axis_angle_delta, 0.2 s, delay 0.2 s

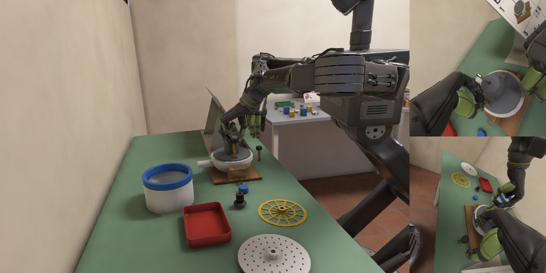R 371 -11 126, 0 0 -100, 44 90 0, 68, tips 15 5 124, 24 89 126, 6 89 126, -10 40 66, -22 39 59. L 476 117 144, 0 0 -100, -93 36 0, 17, tips 16 -31 124, 24 -62 125, 6 -64 126, -9 -40 58, -21 -39 52. Base. Camera 519 1033 457, 6 -95 -31, -100 -4 -7

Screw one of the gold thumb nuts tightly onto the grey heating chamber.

right position: 0.0 0.0 0.0; gripper: 6.8; thumb: 0.0 0.0 0.0; index: 0.0 -0.1 0.0; middle: 0.0 0.0 0.0; ring: 0.0 0.0 0.0; little: 0.0 0.0 -0.1
left position: 0.0 0.2 0.0; rotation: -0.16 -0.10 -0.98 32.4; gripper: 0.2; thumb: 0.0 -1.7 -0.5; index: -0.2 1.0 -0.3; middle: 0.0 1.2 -0.5; ring: -0.1 -0.1 -0.1; little: 0.0 0.0 -0.1
base: 0.0 0.0 0.0
